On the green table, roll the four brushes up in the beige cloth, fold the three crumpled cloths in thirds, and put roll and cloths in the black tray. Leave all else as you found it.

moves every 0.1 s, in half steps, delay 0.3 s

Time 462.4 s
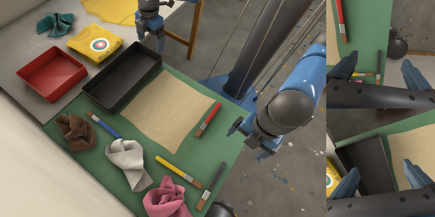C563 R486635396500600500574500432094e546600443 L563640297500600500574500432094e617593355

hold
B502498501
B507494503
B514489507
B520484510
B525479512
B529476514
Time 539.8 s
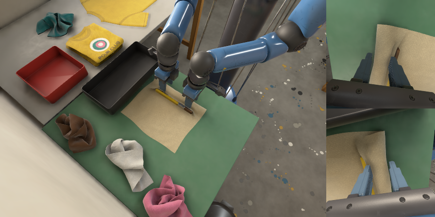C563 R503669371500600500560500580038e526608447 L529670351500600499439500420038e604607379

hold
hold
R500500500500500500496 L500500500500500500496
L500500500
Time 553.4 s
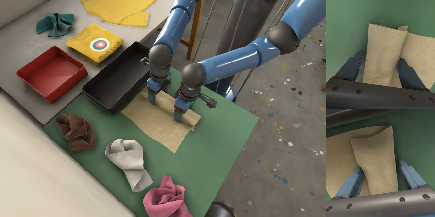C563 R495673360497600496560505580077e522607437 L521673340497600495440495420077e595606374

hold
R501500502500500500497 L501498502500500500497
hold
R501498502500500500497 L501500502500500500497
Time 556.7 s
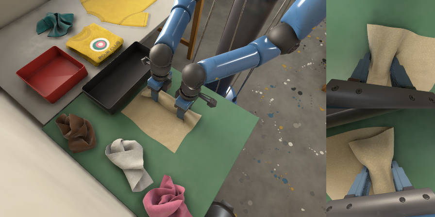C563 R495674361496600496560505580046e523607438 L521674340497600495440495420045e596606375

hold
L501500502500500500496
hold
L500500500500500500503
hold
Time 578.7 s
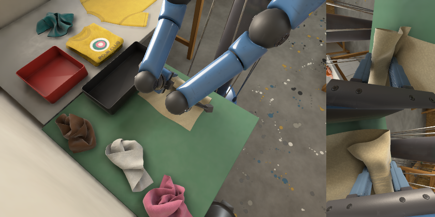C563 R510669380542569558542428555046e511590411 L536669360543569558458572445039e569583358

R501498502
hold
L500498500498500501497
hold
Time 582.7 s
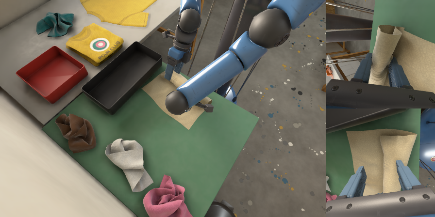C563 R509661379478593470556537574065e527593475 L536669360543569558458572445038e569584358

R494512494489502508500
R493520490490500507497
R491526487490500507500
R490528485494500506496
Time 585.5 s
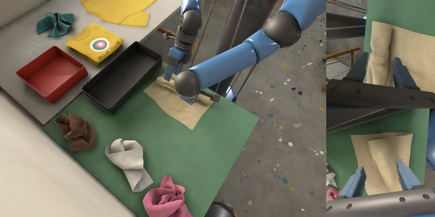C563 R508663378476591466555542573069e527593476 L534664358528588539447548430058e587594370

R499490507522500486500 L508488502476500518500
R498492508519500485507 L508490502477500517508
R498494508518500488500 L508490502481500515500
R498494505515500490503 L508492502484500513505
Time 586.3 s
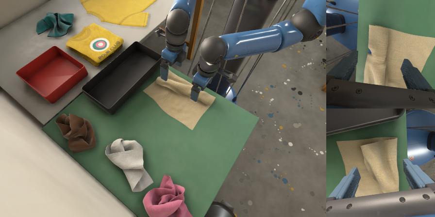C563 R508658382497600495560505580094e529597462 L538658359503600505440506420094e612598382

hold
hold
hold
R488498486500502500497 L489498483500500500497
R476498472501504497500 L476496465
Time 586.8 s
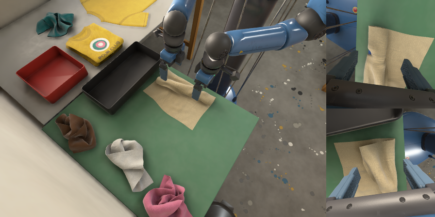C563 R508658382500600500560500580094e529597459 L539658359500600500440500420094e615598383

R466496459501506497500 L466496450
R460494451500508500500 L459496441
R454494445501508502500 L455494434501500497500
R452494446502508499497 L454494432501500497497
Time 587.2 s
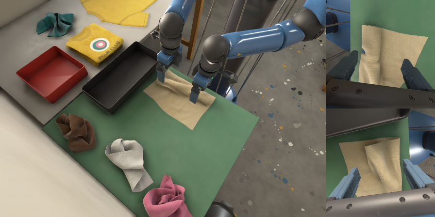C563 R504658378501600500561499579094e528598455 L536657354500600500440500420094e612598382

R456494449502508499500 L457494437
R461494453500506500497 L460494444498498501497
R468494463500504500500 L468494454
R478496473500504500497 L477496467500500500497
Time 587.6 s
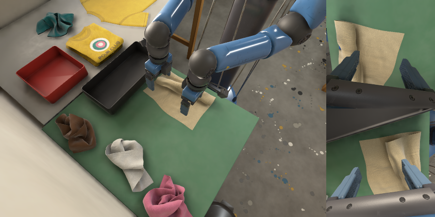C563 R494656366502600501566498575088e524598442 L526656340501600501440502420088e598597375

R489498488 L489498483
R496498497500502500497 L498498496500500500497
hold
R503498501498500501497 L501498502498500501497
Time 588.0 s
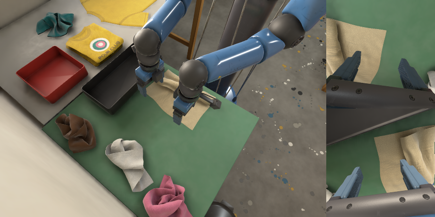C563 R488656359502600501569498573082e519597431 L519656330501600502441502419082e588594368

hold
R500500500500500500497 L500500500500500500497
hold
R500500500500500500497 L500500500500500500497
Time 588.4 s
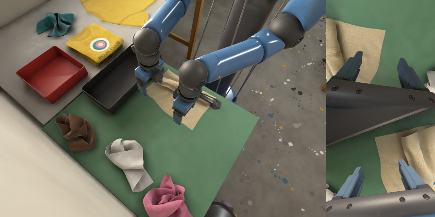C563 R488655359502600501569498572076e519597432 L519655330501600501441501419076e589594369

hold
R501500502500500500497 L500500500500500500497
R501508502e500508500 L500506500e499508498
R500522500500500500497e500522500 L500520500500500500497e500522500
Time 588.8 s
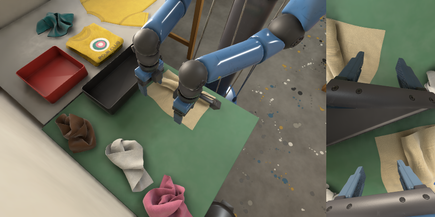C563 R488656359502600501569498572070e519597431 L519656330501600501441501419070e588594369

R500536500e500536500 L500538500e500536500
R499546498500500500497e500542500 L500548500500500500497e500542500
R500550500e500542500 L500550500e500542500
R500546500500500500497e500540500 L501544502500500500497e500540500
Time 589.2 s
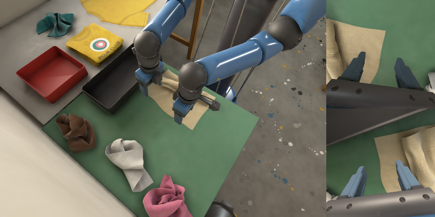C563 R488659359502600501569498572064e519599431 L519659330501600501441501419064e588596369

R501536502e500540500 L501534502e500540500
R500518500500500500497e500534500 L500518500500500500497e500534500
hold
R500498500500500500497 L500498500500500500497
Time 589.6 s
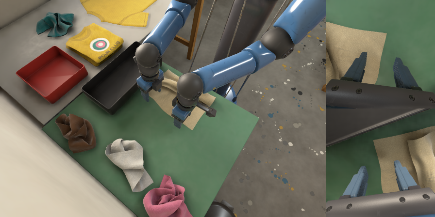C563 R488670359502600501569498572058e519608431 L519670330501600501441501419058e588605369

hold
R500502500500500500497 L500502500500500500497
R500500500
R500500500500500500496 L500500500500500500496
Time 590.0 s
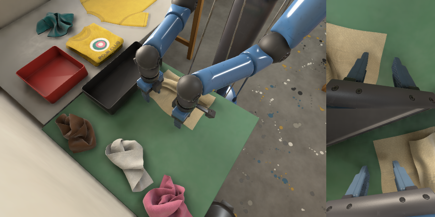C563 R488671359502600501569498572052e519612431 L519671330501600501441502419052e588610369

R500504500 L500504500
R500510500 L501510502
R500512500 L500512500
R500512500 L500514500
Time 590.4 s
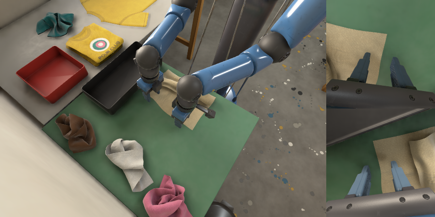C563 R488671359502600501569498572045e519612431 L519671330501600501441502419045e588609369

R501510502 L500510500
hold
R500500500
hold
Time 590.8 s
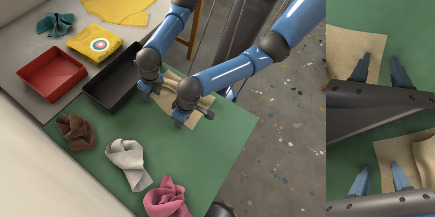C563 R488674359502600501569498572045e519612431 L519674330501600501441502419045e588609368

hold
R500500500
R500504500 L500504500
R500506500 L500506500
R500506500 L500504500
R500506500 L500502500
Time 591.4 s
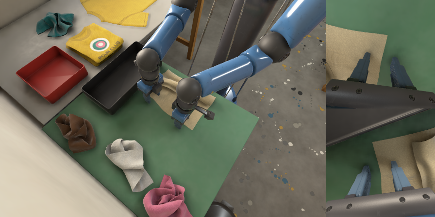C563 R488674359502600501569498572045e519612431 L519674330501600501441502419045e588609368

R503506501 L500504500
L500504500
R501506502500498500497 L500506500500500500497
L501506502
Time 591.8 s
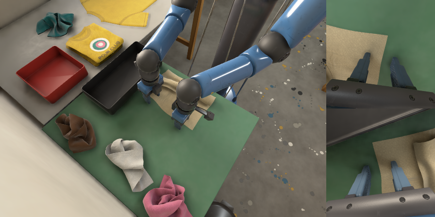C563 R488675359502600501569498572045e519612431 L519675330501600501441502419045e588609368

R502506504 L502506504
R502506504500500500497 L504506503
R505506504 L504506503500500500497
R505506504500500500497 L505506504
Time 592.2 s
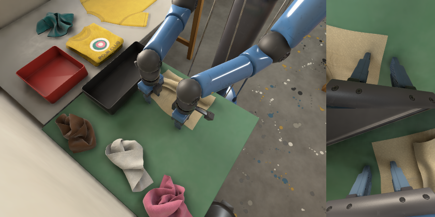C563 R488675359501600501569498573042e519612431 L519675331501600501441502419042e588609368

R503506505 L505506504500500500497
R503506505500500500497 L506506506
R506506506 L505504504500500500497
R504506507500500500497 L506504506
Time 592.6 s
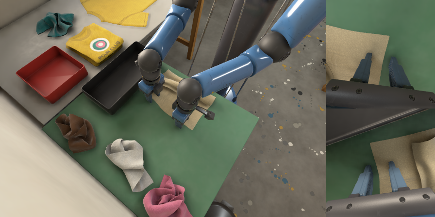C563 R489675359501600501569498573036e519612432 L520675331501600501441502419036e589610369

R504506507 L503506505500500500497
R503506505500502500497 L503506505
R503506505 L505504504500500500497
R503506505500500500497 L505504504
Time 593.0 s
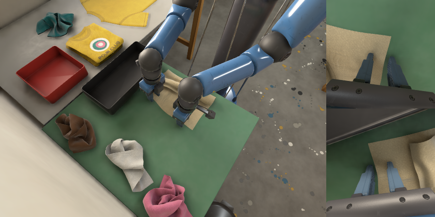C563 R489675360501600501568498573029e520613433 L520675332501600501441502419030e589610369

R506506506 L505506504500500500497
R505506504502500499497 L505506504
R503508505 L505504504499500498497
R503506505500500500497 L505506504
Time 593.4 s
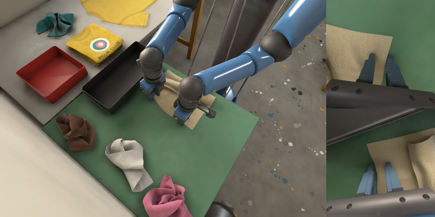C563 R490675361501600501569499573023e520613434 L521675333501600501441501419023e590610370

L501506502500500500497
R501506502500500500497
L501506502500500500497
R500508500500500500497
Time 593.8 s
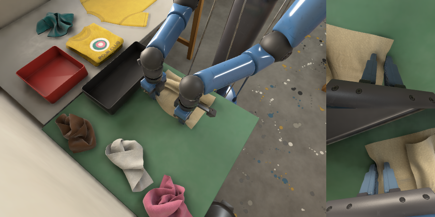C563 R491675361501600501569499573017e521613434 L521675333501600501441501419017e591610370

L502506499502500499497
R500508500502500499497
L502506499500500500497
R498508501500500500497
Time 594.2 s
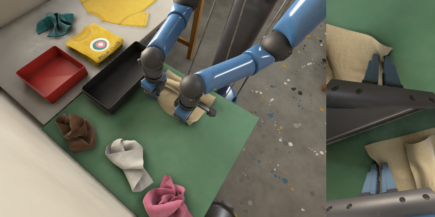C563 R491675362501600501569499573011e521613434 L521675334501600501441501419011e591610371

L499506498500500500497
hold
hold
hold
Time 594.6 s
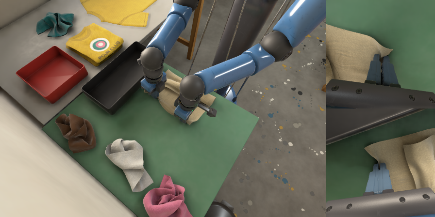C563 R491675362501600501569498573002e520613434 L522675334501600501441501419003e591610370

R494498494500500500507 L496496493500500500497
R488492486 L491490484
R484492479 L486490478
R483494477 L483494477500500500507
R481498474500498500500 L482498476
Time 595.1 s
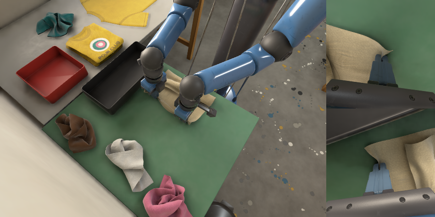C563 R490675361501600501569498573002e520613434 L521675333501600501441501419002e591610370

R479498470 L481500474
R476500468498496501500 L479500470
R472500465 L477500469
R471500463500496500500 L476500468498500501500
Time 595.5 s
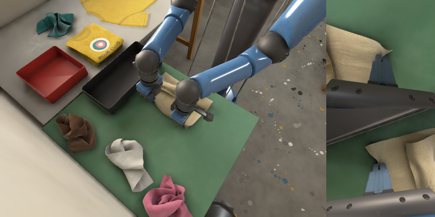C563 R486674356501600501568498573002e518612428 L518674328501600501441502419002e586609367

R473500462500494500500 L476500468
R473500462498494501500 L477500469
R474500464498494501500 L478500469
R475500466498494501500 L479500470
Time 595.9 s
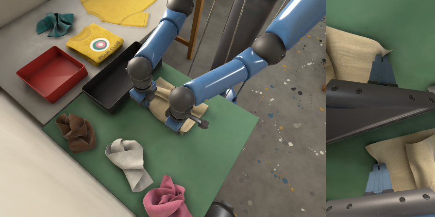C563 R481674348501600501566498575002e513609420 L513674321501600501441501419002e580605362

R477498469498496501500 L478498473498500501500
R478498473498496501500 L482498476
R480500477500496500500 L484500479
R484500479501496502500 L489500483
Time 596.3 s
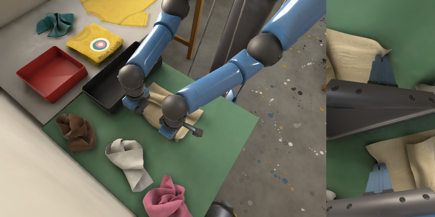C563 R475674340501600500563499578002e509605412 L508674314501600501441501419002e573601357

R490500485499496503500 L491498487
R496500493498498501500
R499498498
hold
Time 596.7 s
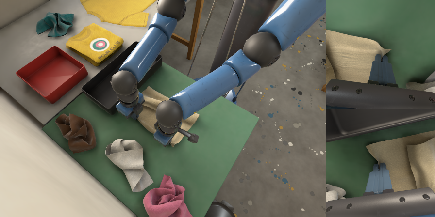C563 R470674334500600500560500580002e505601405 L504674309500600500441501419002e568597352

hold
R500500500500500500528 L500500500500500500528
hold
hold
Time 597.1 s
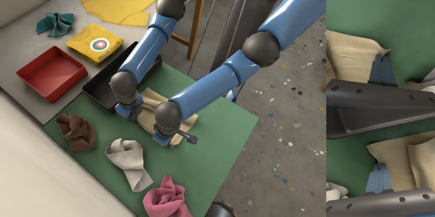C563 R470674334500600500559500580002e505601405 L504674309500600500441500419002e568596352

hold
hold
hold
hold
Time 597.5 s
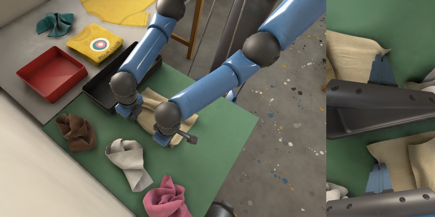C563 R470674334500600500559500580016e505601404 L503674309500600500441500419002e568596352

hold
hold
hold
hold
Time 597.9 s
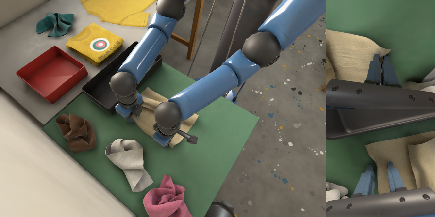C563 R470674334500600500559500580030e505601404 L503674309500600500441500419016e568596352

hold
R496476497 L498478496
R494454494500500500503 L498458496500500500503
R499454503 L507456505
R507464517500500500512 L519464519500500500512
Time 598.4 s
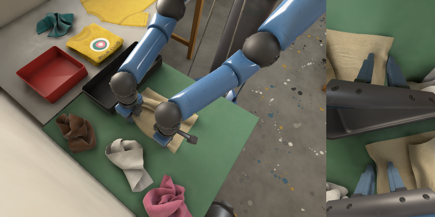C563 R470674334500600500559500580030e505601405 L503673309500600500441500419030e568596352

R515468531 L538470536
R518472541502500499508 L552472549500500500519
R520480546 L559480554
R520490546500500500509 L557490555500500500509
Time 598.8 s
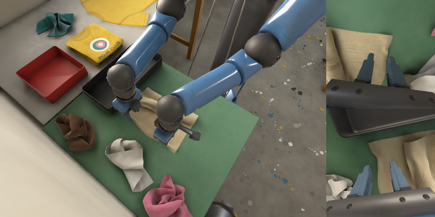C563 R470665335500600500559500580042e506602406 L505665310500600500441500419031e571599354

R520500549 L557500555
R520506549500500500506 L556508554500500500506
R518512542 L549512548
R514512534 L540512540
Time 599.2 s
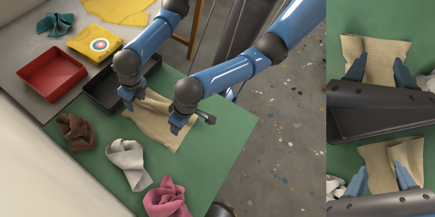C563 R474661344500600500559500580059e510607415 L517661321500600500441499419059e584608364

R508506519 L523508522
R503502505
hold
hold
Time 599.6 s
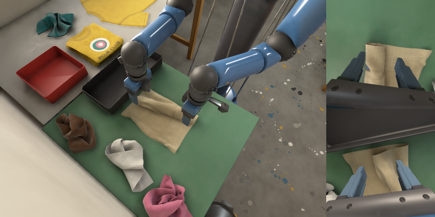C563 R478663354500600500559500580065e514610424 L528663332499600499441499419065e597612373

hold
hold
R498500501500500500497 L500500500499500498497
R494504501 L498502496
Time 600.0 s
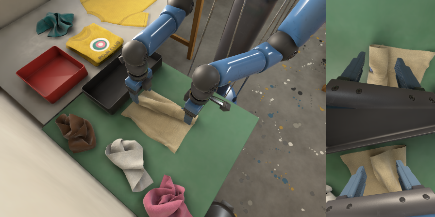C563 R478663354500600500559500580065e515611425 L529663332499600500441499419065e597612373

R491506500 L498506492502500499500
R489506501 L498506492502500499497
R489506501500498500497 L499506494
R492506502 L499506494500500500497
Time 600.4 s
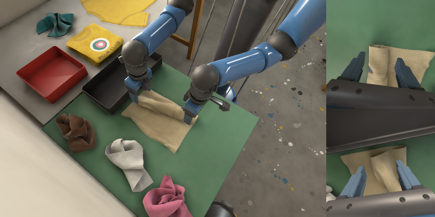C563 R477663354500600500559500580065e514611425 L528663332500600499441500419062e597612373

R495506503500500500497 L498508496
R496508500 L498508496500500500497
R496510500501500502497 L498508496
R494510501 L500510496500500500497
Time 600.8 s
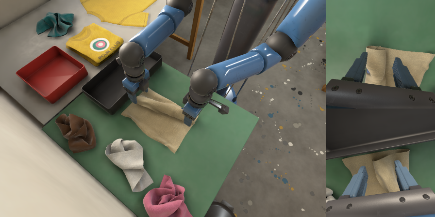C563 R475665355500600500559500581059e514610425 L528665331501600500441501419056e596612372

R496510500500500500497 L501510497
R500510500 L499510498498500501497
R500510500 L500510500
R500510500 L501510502500500500497
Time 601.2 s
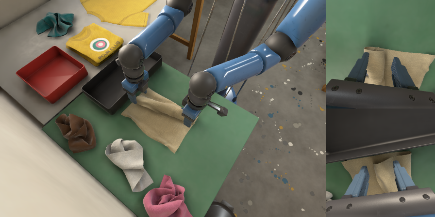C563 R474667355500600500559500581053e513610424 L528667330501600500441501419050e595611371

R500510500 L500510500
R500510500 L500512500500500500497
R500510500500500500497 L500512500
R500510500 L500510500500500500497
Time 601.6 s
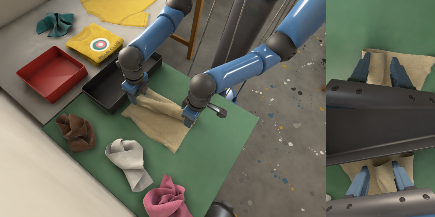C563 R474670355500600500559500581050e513610424 L528669330501600500441500419044e595612372

R501510502 L500510500
R501510502 L500510500
R500508500 L500508500
hold
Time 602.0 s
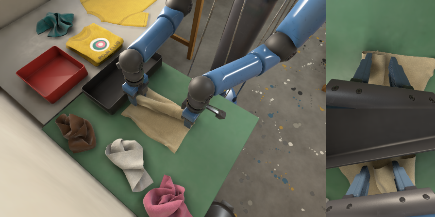C563 R474672355500600500559500581048e513610424 L528672330501600500441500419038e595611371

hold
hold
hold
hold
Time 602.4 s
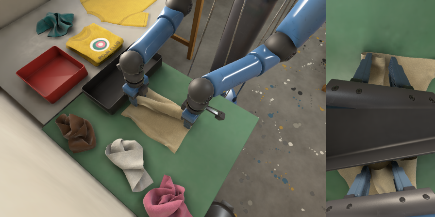C563 R474674355500600500559500581047e513610424 L528674330501600500441500419038e595611371

L500498500
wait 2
R501500502500500500497 L500500500500500500497
hold
R500498500
L500498500500500500497
R502500499500500500497 L500498500500500500497
